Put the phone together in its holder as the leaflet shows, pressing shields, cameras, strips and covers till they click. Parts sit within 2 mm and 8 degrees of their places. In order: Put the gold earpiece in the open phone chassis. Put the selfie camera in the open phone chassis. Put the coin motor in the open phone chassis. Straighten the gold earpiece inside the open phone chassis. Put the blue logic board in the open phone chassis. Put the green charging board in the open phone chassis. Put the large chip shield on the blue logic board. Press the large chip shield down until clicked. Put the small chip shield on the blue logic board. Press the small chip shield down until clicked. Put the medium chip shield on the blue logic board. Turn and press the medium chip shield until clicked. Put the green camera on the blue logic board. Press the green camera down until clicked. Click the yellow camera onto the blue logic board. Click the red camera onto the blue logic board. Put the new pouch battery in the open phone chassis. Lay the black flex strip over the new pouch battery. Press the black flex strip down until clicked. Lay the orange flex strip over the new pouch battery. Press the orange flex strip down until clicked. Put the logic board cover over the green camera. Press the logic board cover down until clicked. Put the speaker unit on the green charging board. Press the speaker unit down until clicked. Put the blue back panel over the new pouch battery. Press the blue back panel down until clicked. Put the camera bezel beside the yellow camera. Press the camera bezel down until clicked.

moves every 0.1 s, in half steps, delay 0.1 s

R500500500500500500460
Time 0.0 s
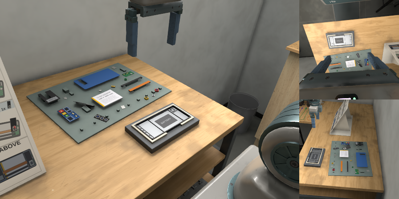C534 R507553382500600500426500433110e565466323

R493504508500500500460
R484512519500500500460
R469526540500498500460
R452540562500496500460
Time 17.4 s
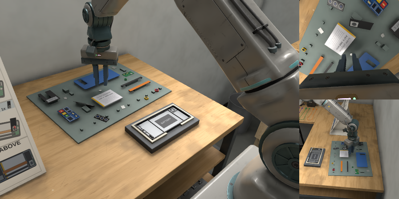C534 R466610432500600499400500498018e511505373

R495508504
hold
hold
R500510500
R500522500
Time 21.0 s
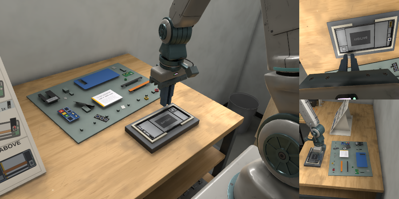C534 R525610407499600499425499434008e547478362

R510504494
hold
R500502500
hold
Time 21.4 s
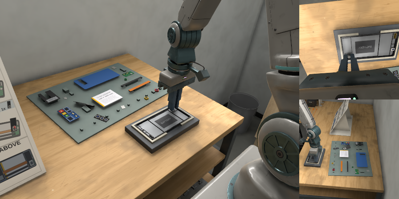C534 R527611405499600499426499433008e548478362

hold
R499502502501498498500
R497506501
R497508501
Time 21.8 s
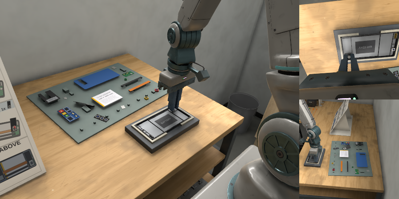C534 R527611406500600499426500432008e547479362

R499508502
R500506500
R500504500500500500504
hold
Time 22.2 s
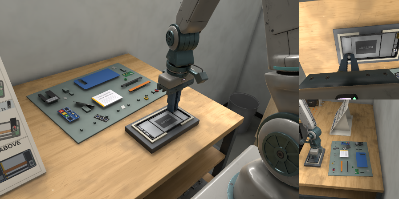C534 R527613406500600499426500432008e547479364

hold
R500496500502500501500
R500492500502500501488
hold
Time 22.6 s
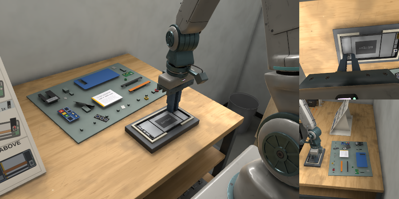C534 R527612406500600500426500432007e547479363

hold
R502502501
R502504501
R502504501
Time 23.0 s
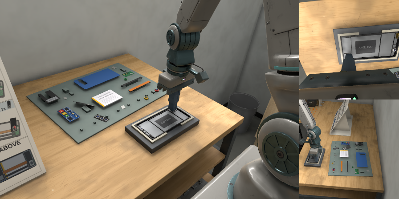C534 R527612406500600500426500432000e547479363

R501502503
R502500504
hold
R502496501
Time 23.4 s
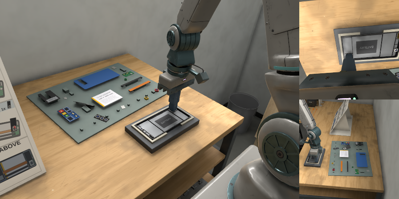C534 R527612406500600500426500432000e547479363

R499490502
R497486505
R494488506500500500522
R495492504
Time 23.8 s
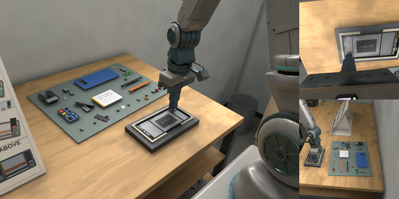C534 R527610407500600500426500432000e548478362

hold
R500500500
hold
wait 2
R493492489500500500503
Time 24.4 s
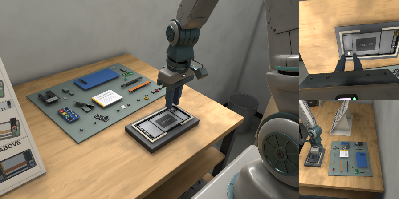C534 R526610407500600500426500432022e548478362

R481486473
R463486445
R446490419
R436496404
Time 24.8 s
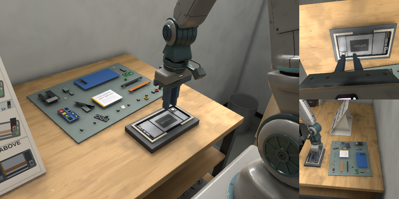C534 R521607399500600500426500432025e546475354

R435502401
R446508419
R460510441
R479508469
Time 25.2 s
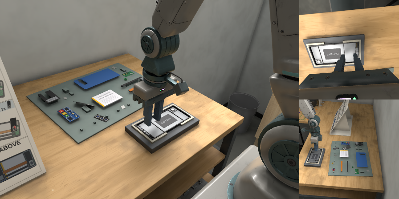C534 R508608380500600501426500432025e540474347

hold
R500502500
hold
hold
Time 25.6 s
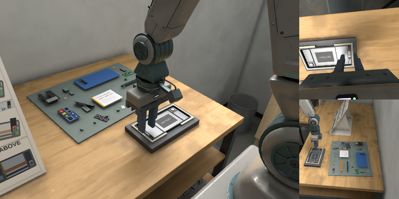C534 R507609377500600500426500432025e540474347

R500500500
R501500498500500500475
R507506500
R513510501
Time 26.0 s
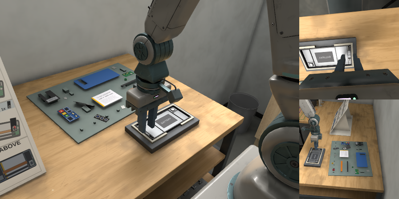C534 R507610377500600500426500432000e540474347

R511514502
R504516500
R503512499
R502506501
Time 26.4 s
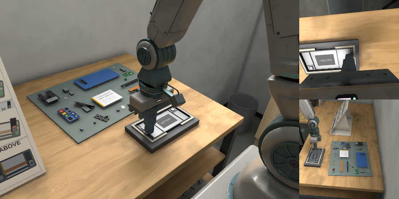C534 R509613377500600500426500432000e538475349

hold
R499502502
hold
R499500502
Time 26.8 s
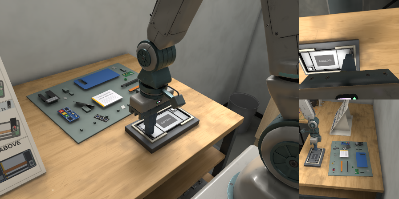C534 R509613378500600500426500432000e538476350

R499494502
R499490502
R494486499
R488486497500500500522
